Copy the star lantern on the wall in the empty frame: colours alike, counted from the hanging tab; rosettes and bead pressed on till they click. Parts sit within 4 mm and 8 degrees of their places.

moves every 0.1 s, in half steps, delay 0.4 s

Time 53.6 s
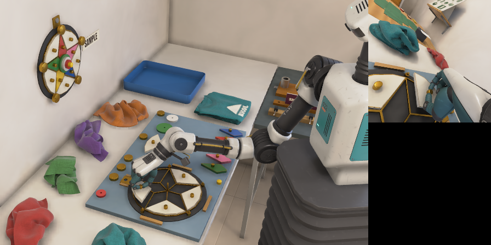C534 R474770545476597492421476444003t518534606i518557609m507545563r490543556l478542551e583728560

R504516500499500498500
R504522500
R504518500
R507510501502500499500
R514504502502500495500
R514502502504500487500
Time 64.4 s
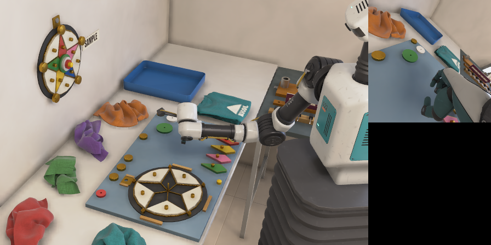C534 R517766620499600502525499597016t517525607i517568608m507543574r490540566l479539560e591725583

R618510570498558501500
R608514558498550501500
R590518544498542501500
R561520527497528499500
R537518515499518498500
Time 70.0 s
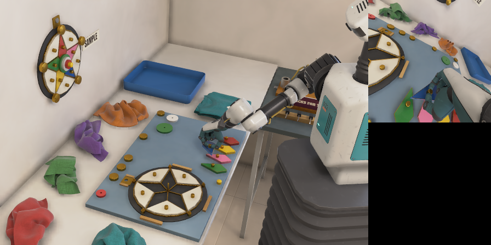C534 R538763600500600491416505554003t518534606i518557608m507545563r490543556l478542550e631692622

R477498460497456499500
R477500460497458499500
R477500460497456499500
R477500460497456499500
R477498458497456499500
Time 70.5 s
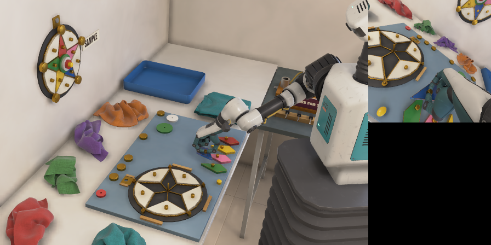C534 R533763591505599490402507520003t518534606i518557608m507545563r490543556l478542550e629697619

R477500458497456499500
R477500460499456498500
R477500460499456498500
R479500459499456498500
R479502459499456498500
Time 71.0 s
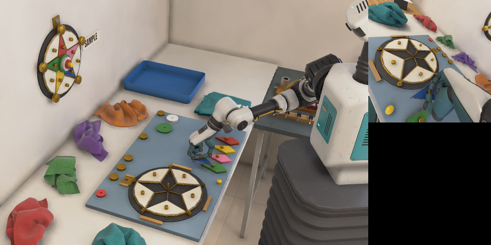C534 R528764581509599490402508484003t518534606i518557608m507545563r490543556l478542550e625704614

R479502459499456498500
R479502459499456498500
R479504459499456498500
R478504457499456498500
R478506457499456498500
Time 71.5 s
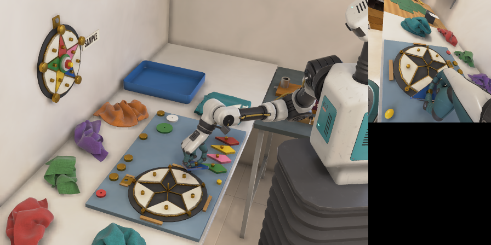C534 R523765572514599494414509450003t518534606i518557608m507545563r490543556l478542550e616715605

R479508459499458498500
R482510464499462498500t499507497i502490494
R486510471499468498500
R489512479500478500500
R495512485502486499500
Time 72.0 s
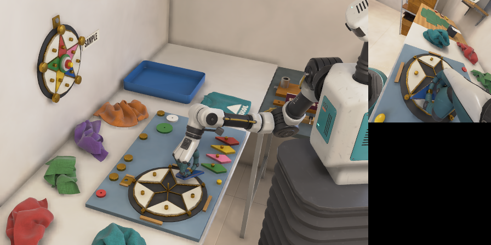C534 R518766563517599499438510422003t518534606i518557608m507545563r490543556l478542550e603723592

hold
R500500496
hold
hold
hold
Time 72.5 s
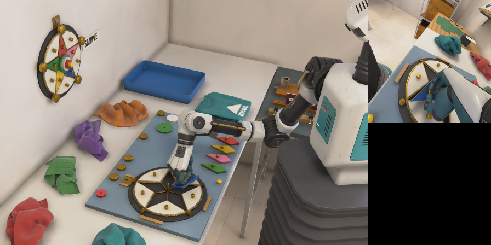C534 R516770558518598502456510411003t516534606i518557608m507545563r490543556l478542550e594727581

R503510496501504502500
R504522496501508502500
R504524494501508502500
R499516494499504503500
R493508495498500505500
R487504496497500508500
R492504497495500516500
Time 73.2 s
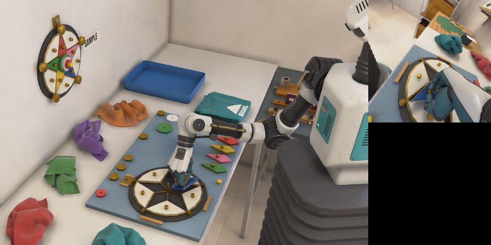C534 R516772557518598502454511412003t516534606i518557608m507545563r490543556l478542550e595728579

R502508499494500523500
R509512500493500526500
R509510500494500523500
R506506499
R502500499498500505500
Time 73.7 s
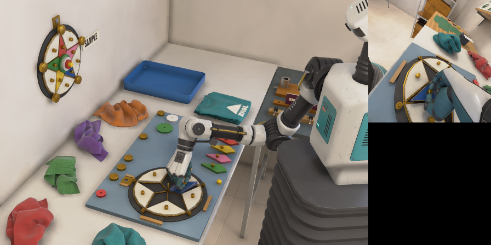C534 R514775556512599500452506413003t517533607i518557608m507545563r490543556l478542550e596728578

hold
hold
R502500499
Rt501504498i501495497
R502498499t500500501i500499500
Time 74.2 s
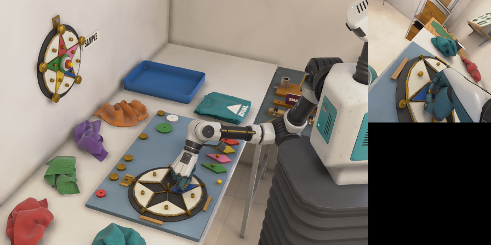C534 R515777556497600496452495413003t516534607i518557608m507545563r490543556l478542550e604728583

Rt500497500i500502500
R501494497t500495502i500504500
R501488497t500491500i499511499m500499503r500499502l500499501
R501478497t500492500m500499507r500497503l501498505
R504468504500506500500t500497499i499506500m500498507r500498506l500499504
R511458517500518500500m499500506r500499504l501498504
R523458533502534499500i500499500m499500504l501499504
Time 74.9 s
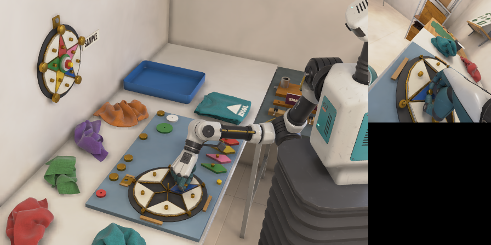C534 R515777557498600496452495413008t516530608i518561608m507545563r490543556l478542551e604728583

R532464546502548499500t501501500m500500503r500500502l501499504
R541476555502556499500m500500502r500500502
R542482557502560499500r500500502
R542488557502562499500r500500502l500500501
R540490558500562500500r500500502
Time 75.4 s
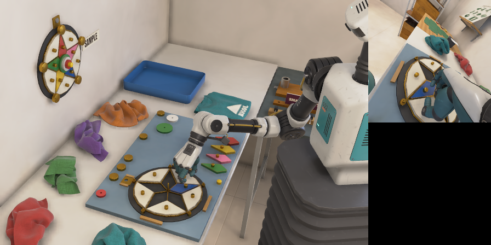C534 R518769561497600497439496421016t516525607i517568608m506544572r490541562l479539557e609725590

R540494558499562498500r500500502
R539496559501562497500
R539498559501562497500
R539500559501562497500
R540502558501562497500
